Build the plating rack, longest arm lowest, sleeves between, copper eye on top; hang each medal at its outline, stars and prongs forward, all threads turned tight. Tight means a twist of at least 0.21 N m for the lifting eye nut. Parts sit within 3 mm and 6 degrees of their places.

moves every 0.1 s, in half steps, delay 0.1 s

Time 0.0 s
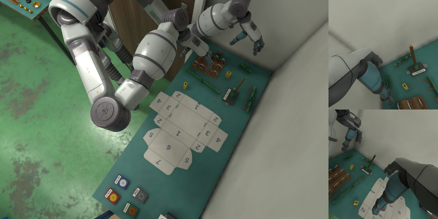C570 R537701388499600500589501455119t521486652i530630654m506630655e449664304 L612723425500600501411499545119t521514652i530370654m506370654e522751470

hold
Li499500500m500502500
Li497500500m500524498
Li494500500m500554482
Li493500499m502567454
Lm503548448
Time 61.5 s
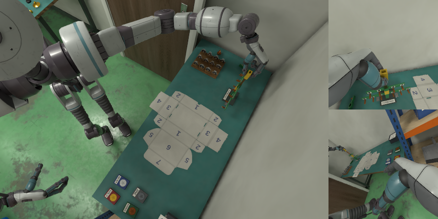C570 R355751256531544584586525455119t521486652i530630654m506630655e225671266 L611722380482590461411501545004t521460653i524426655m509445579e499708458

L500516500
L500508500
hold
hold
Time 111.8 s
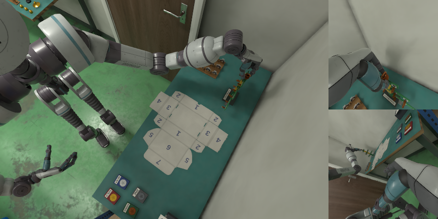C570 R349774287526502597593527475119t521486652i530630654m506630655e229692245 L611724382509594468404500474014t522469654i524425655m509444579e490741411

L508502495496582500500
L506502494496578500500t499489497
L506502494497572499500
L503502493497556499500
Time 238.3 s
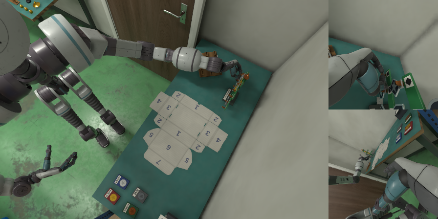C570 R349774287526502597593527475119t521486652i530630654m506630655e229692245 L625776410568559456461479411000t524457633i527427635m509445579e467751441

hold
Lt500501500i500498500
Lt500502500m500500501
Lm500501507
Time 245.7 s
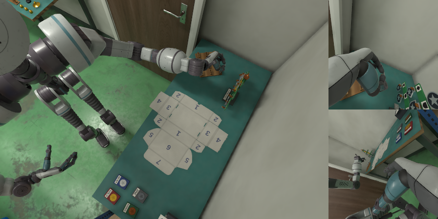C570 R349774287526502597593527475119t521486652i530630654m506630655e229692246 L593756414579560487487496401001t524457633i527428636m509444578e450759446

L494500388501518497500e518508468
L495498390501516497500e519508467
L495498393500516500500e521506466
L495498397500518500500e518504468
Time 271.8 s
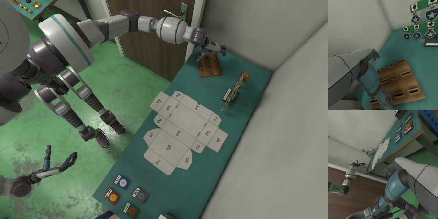C570 R349774287526502597593527475119t521486652i530630654m506630655e229692245 L578777444500600500403500475119t521535639i530349639m506348640e445729481

L500544500500516500500t500502499i500503502m500503502
L500534500499508498500t500499500m500504504
L500524500i500501502
L500514500t500498501i500501501
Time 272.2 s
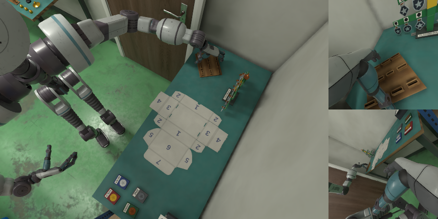C570 R349774287526502597593527475119t521486652i530630654m506630655e229692245 L578786444500600500401500488119t522533640i530353642m506352643e443730481

L500504500500500500500t500499501
hold
Li500502502m500502502
Lt500499500i500505504m500505504
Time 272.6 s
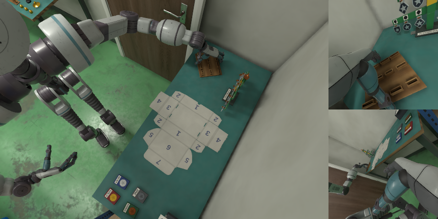C570 R349774287526502597593527475119t521486652i530630654m506630655e229692245 L578788444500600500401500488119t522531642i530354643m506353643e443731480

Lt500497502i500505504
Lt500496503i500506504m500505504
Lt500496503i500506504m500505504
Lt500497502i500506504m500505504
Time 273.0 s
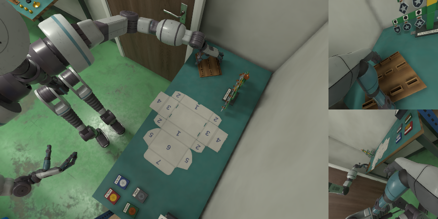C570 R349774287526502597593527475119t521486652i530630654m506630655e229692245 L578788444500600500401500488119t522528643i530359647m506358647e443731480

Lt500496502i500506503m500506503
Lt500496502i500507504m500506503
Li500503501m500506503
Lt500496502i500501500m500505502
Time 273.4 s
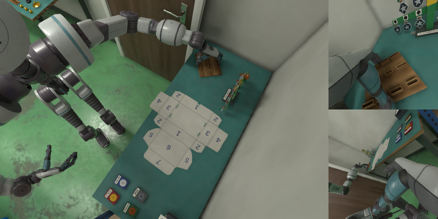C570 R349774287526502597593527475119t521486652i530630654m506630655e229692245 L578788444500600500401500488119t522523646i530365651m506365652e443731480

Lt500496502i500500499m500505501
Lt500496503m500505501
Lt500501500
Lt500499500i500499499m500501500
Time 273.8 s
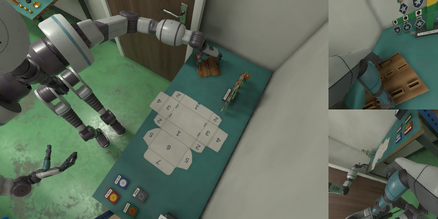C570 R349774287526502597593527475119t521486652i530630654m506630655e229692245 L578788444500600500401500488119t521520648i530369653m506371654e443731480

Lt500489503i500508503m500504501
Lt500479505i500513504m500506501
Lt500473506i500516504m500509501
L500502500t500475505i500516504
Li500517504
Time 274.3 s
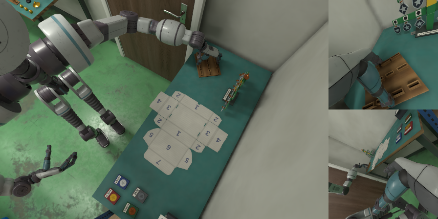C570 R349774287526502597593527475119t521486652i530630654m506630655e229692245 L577787444500600500401500488119t521518650i530371654m506372655e443731480

Lt500477504m500510501
hold
L500500500
L502494499
L502486499500498500500
L502484499500484500500
L500486500500468500500e508512486
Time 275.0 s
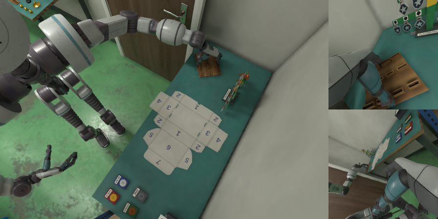C570 R349774287526502597593527475119t521486652i530630654m506630655e229692245 L578786444500600500401500487119t522517650i530371654m506372655e443730481

L501492497500452500500e515522474
L502496496500442500500e524528466
L501500494502438499500
L501500497503440501500
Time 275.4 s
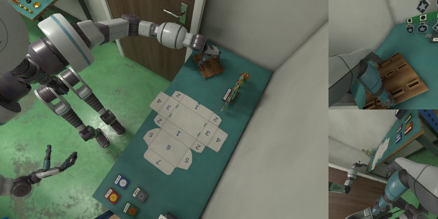C570 R349774287526502597593527475119t521486652i530630654m506630655e229692245 L578785444500600499413500452119t522517650i530371654m506371655e447737473

L501498497501440502500
L501500497501444502500
L500504496501458502500e533510466
L501510497503474501500
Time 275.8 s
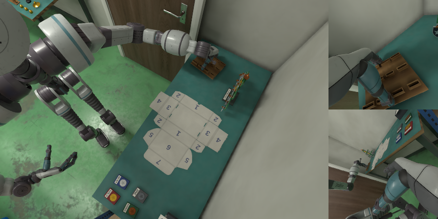C570 R349774287526502597593527475119t521486652i530630654m506630655e229692246 L578785443500600499440500420119t522517650i530371654m506371655e454741465

L500512500
L500514500t499486503i499513504m500508501
L500508500500500500500t500496501i500504501m500502500
Lt500501500i500499500m500499500
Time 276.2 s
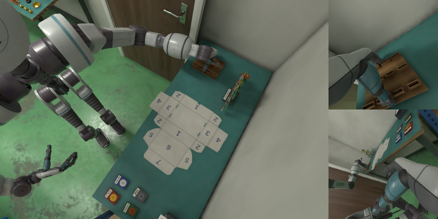C570 R349774287526502597593527475119t521486652i530630654m506630655e229692246 L578787443500600500446500416119t522517650i530371654m506371655e455742463

L500504500500500500500t500501499
Lt500501499
Lt500500499i500500499m500499499
Lt500502498i500497498m500496498
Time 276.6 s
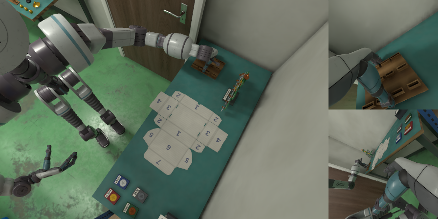C570 R349774287526502597593527475119t521486652i530630654m506630655e229692246 L578787443500600500446500416119t522519649i530369653m506370654e455742463

Lt499507495i500492494m500491494
Lt501511493i500487491m500486491
Li500489493m500488492
Lt500504497m500493496
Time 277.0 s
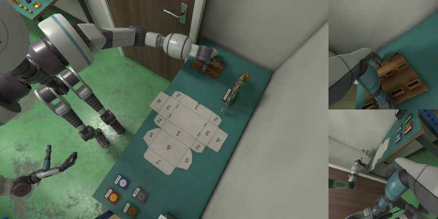C570 R349774287526502597593527475119t521486652i530630654m506630655e229692246 L578788443500600500446500416119t521526645i530362648m506361649e455742463

Lt499500500m500498499
hold
hold
L500490500500504500500
L500476500500510500500
